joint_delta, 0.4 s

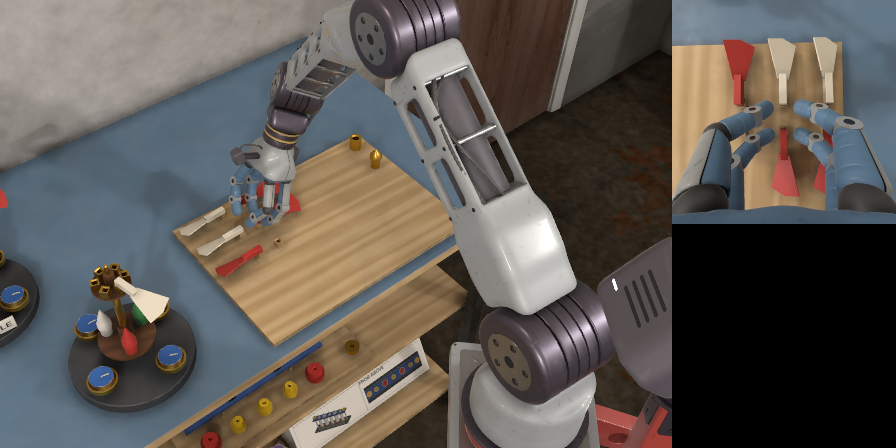R joints 50 45 96 36 49 -32, 748 -378 851, 31 32 -90, 71 -70 -1, 21, tips 19 -19 146, 18 19 147, -18 19 146, -18 -19 147. Torso joints 390. Camera 484 620 1906, 8 -68 -73, -99 -12 0

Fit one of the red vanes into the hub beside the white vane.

R500506501504494495499i500500500m500493498r500507498
